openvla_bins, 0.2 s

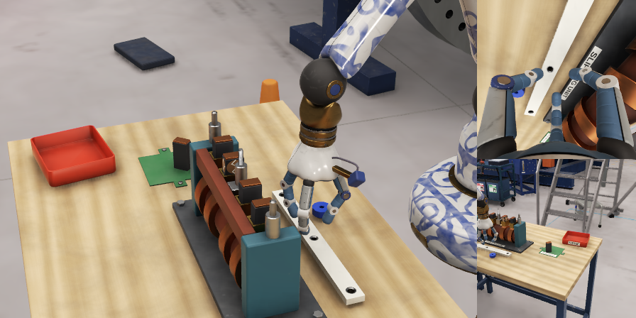R 121 102 1369, -5 89 45, -97 6 -22, 48, tips 0 -32 146, 27 16 146, -27 16 146. Camera 832, -1 -87 -50

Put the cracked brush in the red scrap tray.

126 112 119 114 141 150 70 128 132 127 124 126 127 132 126 127
